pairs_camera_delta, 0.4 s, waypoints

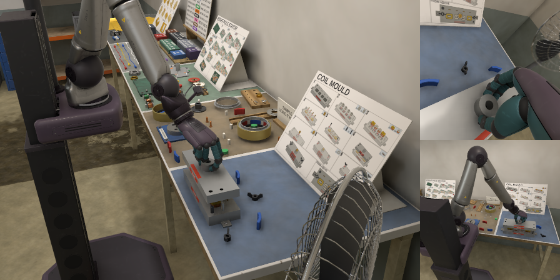R -7 64 1164, 7 88 48, 78 25 -57, 29, tips 14 25 124, 24 70 125, 6 69 125, -10 43 56, -22 42 51. Base. Camera 706, -4 -89 -46

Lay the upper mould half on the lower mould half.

position x=-1 y=+0 z=-1 rotation rx=+0.0 ry=+0.1 rz=-0.1 grip=-15 thumb thumb_x=+4 thumb_y=+34 thumb_z=-13 index index_x=-2 index_y=-19 index_z=-6 middle middle_x=+0 middle_y=-16 middle_z=-7 ring ring_x=+0 ring_y=+0 ring_z=+0 little little_x=+0 little_y=+0 little_z=+0
